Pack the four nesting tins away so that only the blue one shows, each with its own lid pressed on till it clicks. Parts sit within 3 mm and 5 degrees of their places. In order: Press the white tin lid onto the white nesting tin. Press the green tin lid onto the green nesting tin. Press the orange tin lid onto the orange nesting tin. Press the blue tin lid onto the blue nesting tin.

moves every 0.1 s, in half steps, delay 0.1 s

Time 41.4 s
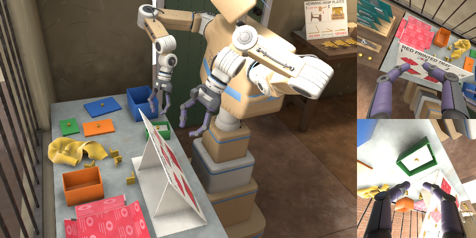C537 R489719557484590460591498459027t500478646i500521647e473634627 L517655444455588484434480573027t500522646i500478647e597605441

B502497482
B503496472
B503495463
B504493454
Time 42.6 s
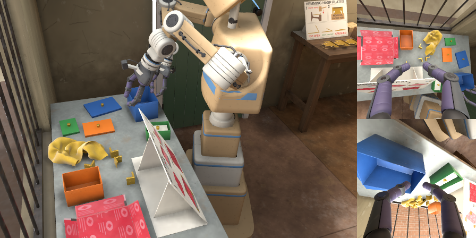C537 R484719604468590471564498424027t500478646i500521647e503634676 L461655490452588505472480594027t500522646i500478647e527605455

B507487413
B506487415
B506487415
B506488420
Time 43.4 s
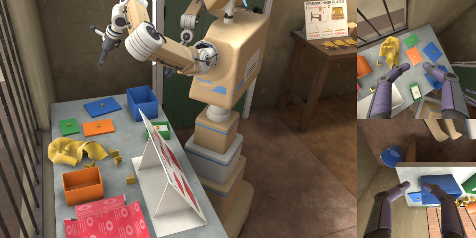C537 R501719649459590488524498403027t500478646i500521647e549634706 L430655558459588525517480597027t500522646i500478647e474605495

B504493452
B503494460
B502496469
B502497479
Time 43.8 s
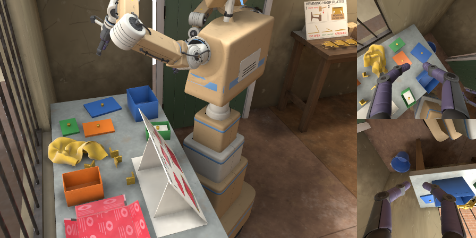C537 R510719661457590493511498401027t500478646i500521647e563634710 L427655579463588530529480594027t500522646i500478647e464605510

B501498489
hold
hold
hold
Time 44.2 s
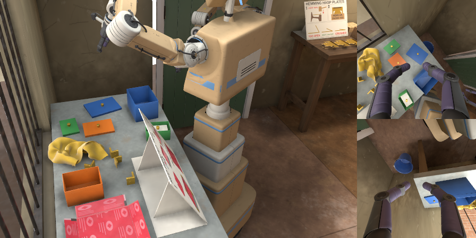C537 R512719663457590495508498400027t500478646i500521647e565634710 L427655584464588531532480593027t500522646i500478647e463605512

hold
hold
hold
E508500
E529500
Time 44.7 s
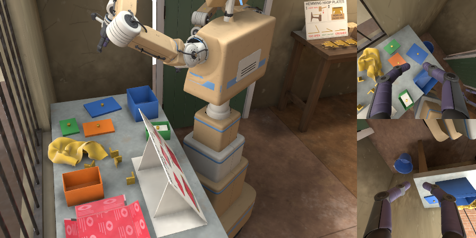C537 R512719663457590495508498400027t500478646i500521647e565634710 L427655584464588531532480593027t500522646i500478647e463605512

E560500
E594500
E623500
E645500
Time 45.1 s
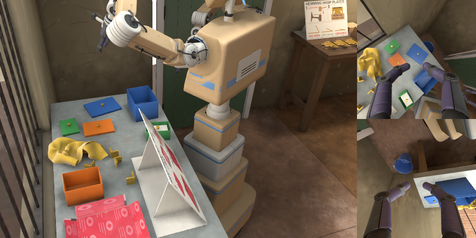C537 R512719663457590495508498400027t500478646i500521647e565634710 L427655584464588531532480593027t500522646i500478647e463605512

E655500
E654500
E641500
E620500
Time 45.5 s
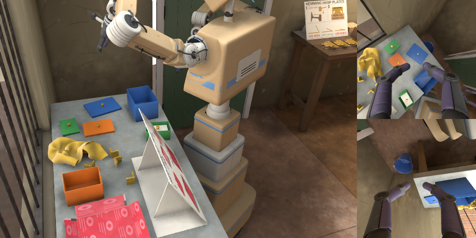C537 R512719663457590495508498400027t500478646i500521647e565634710 L427655584464588531532480593027t500522646i500478647e463605512

E588500
E552500
hold
hold
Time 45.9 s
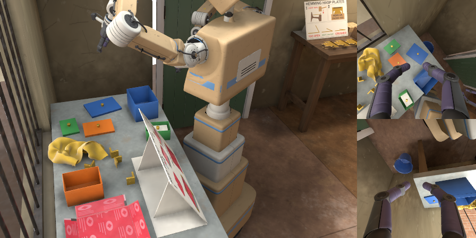C537 R512719663457590495508498400027t500478646i500521647e565634710 L427655584464588531532480593027t500522646i500478647e463605512

hold
hold
hold
hold
R504482500 L496512496504488496500
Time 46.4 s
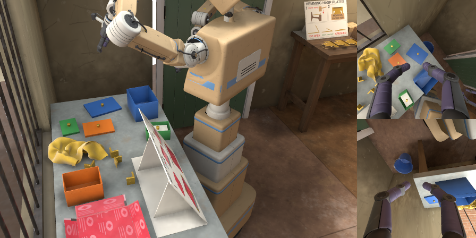C537 R512719663457590495508498400027t500478646i500521647e565634710 L427655584464588531532480593027t500522646i500478647e463605512

R506466504 L486530492510474490500
R514452518500506500500 L470554486520456482500
R526450536500514500500 L460570480526442478500
R542456562500522502500 L456580478528434474500
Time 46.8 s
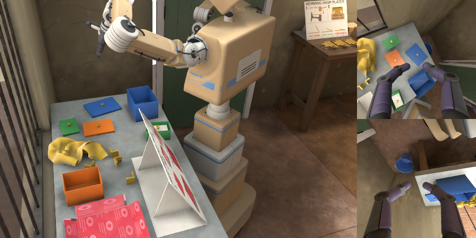C537 R513712666457590496505498400027t500478646i500521647e567630711 L422663582465588532508469595027t500522646i500478647e460610511

R554470582500528502500 L456580480526432474500
R561478594500532502500 L456580480526432474500
R563480596500532502500e596490529 L454580480528432476500
R560478592500532502500 L454582478528432476500
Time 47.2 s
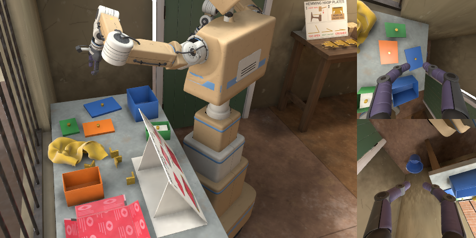C537 R524706683455589505485498401027t500478646i500521647e583625718 L412680578467589532458456579027t500522646i500478647e457621508

R561478592500532502500 L454582476526432474500
R563478596502534500500 L452584476526430472500e488544502
R563480598502534500500 L452584478526428472500
R561478596502534502500 L452584478526428474500
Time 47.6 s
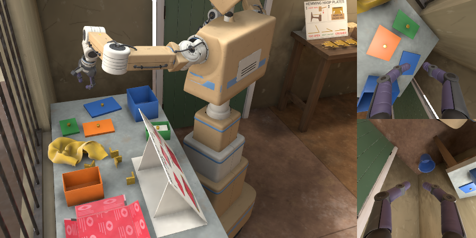C537 R538702705457589516460497408027t500478646i500521647e610626722 L401701573470590533415459534027t500522646i500478647e454632507

R561478594502532502500 L454580480526432476500
R560478592502532500500 L454580478524432474500
R558480590502532500500 L452582478524430472500
R550482578502528500500 L452582480524430474500
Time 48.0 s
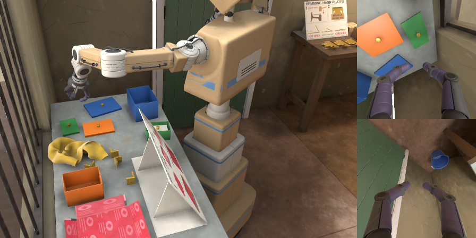C537 R549698724461588526441497420027t500478646i500521647e627630721 L391718568472590533404476484027t500522646i500478647e451637512

R542486564502522500500 L452582480524430474500
R526490540502514500500 L458580482522438478500
R514494520502508500500 L466576486518450482500
L480568490510468488500
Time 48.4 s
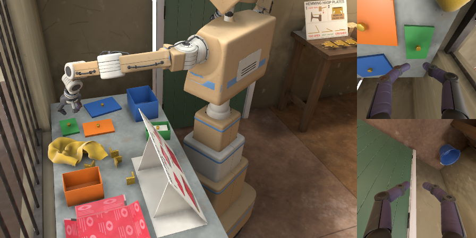C537 R555696734464588531432498427027t500478646i500521647e633632719 L382735565473590534418497442027t500522646i500478647e447646521

R502496500 L492550496504484496500
L500530500502494500500
L502512502
hold
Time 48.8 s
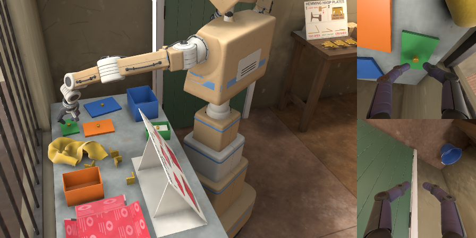C537 R555696734464588531432498427027t500478646i500521647e633632719 L380743564473590534423500437027t500522646i500478647e446651524

L502498500
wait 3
L502510504
L500522508t500499500i500501500
L500528508500502500500t500495498i500506498
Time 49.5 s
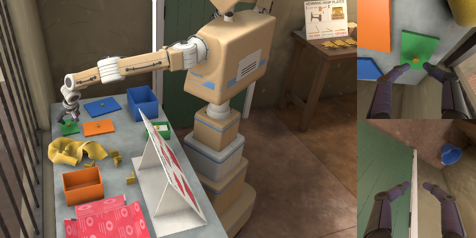C537 R555696734464588531432498427027t500478646i500521647e632631719 L380745565473590534423500437027t500522646i500478647e446653526

L502522502t500499500i500501500
Li500501500
L502500498
hold
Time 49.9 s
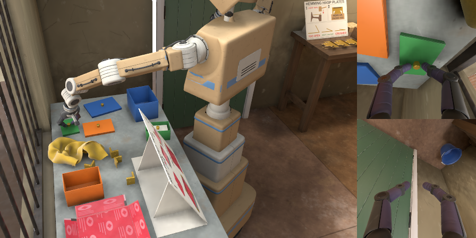C537 R555696734464588531432498427027t500478646i500521647e632631719 L380749566473590534422500437022t500519646i500481646e446655528

R502498500 Lt500496500i500504500
hold
Lt500496500
L504500500t500495500i500504500
